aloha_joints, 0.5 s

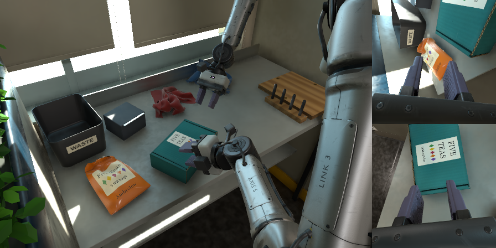R joints 84 18 -138 100 -27 -1 97, 407 3 166, -3 69 -73, 100 5 0, 39. L joints -18 43 -41 124 -45 -52 -10, 324 232 152, 88 0 -48, -48 1 -88, 35. Torso joints 542. Camera 46 661 683, 43 -64 -64, -83 -56 1
[-0.319, 0.759, -0.724, 2.157, -0.784, -0.911, -0.179, 0.38, 1.459, 0.319, -2.406, 1.751, -0.469, -0.013, 1.696, 0.41, 0.542]

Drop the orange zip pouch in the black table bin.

[-0.193, 0.938, -0.701, 1.956, -0.523, -0.623, -0.163, 0.38, 1.472, 0.566, -2.362, 1.859, -0.675, 0.092, 1.751, 0.60, 0.541]
